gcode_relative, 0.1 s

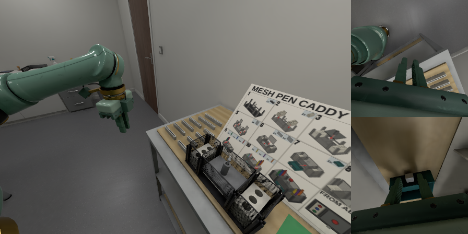R 684 -375 48, 20 39 -90, -89 46 0, 34. L 431 333 163, -1 0 -100, 98 18 -1, 13. Base. Camera 202 35 429, 76 33 -56, 39 -92 0

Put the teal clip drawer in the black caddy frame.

T1 G91 G1 X0.7 Y0.1 Z-4.4
